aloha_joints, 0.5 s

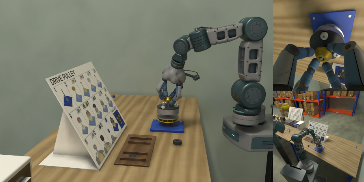R joints -58 61 -7 118 37 51 -60, 458 -16 150, 16 -38 -91, 91 42 -2, 34, tips 0 -27 158, 43 0 160, 0 27 158, -10 0 156. Torso joints 540. Base. Camera 776 1394 473, -12 -97 -21, -99 12 1
[-1.009, 1.057, -0.116, 2.068, 0.640, 0.896, -1.047, 0.21, 0.000, -0.027, 0.158, 0.043, 0.000, 0.160, 0.000, 0.027, 0.158, -0.010, 0.000, 0.156, 0.540, 0.000, 0.000, 0.000]

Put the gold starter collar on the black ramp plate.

[-1.008, 1.063, -0.109, 2.098, 0.608, 0.864, -1.015, 0.21, 0.000, -0.026, 0.158, 0.033, 0.000, 0.158, 0.000, 0.027, 0.158, 0.000, 0.000, 0.151, 0.540, 0.000, 0.000, 0.000]
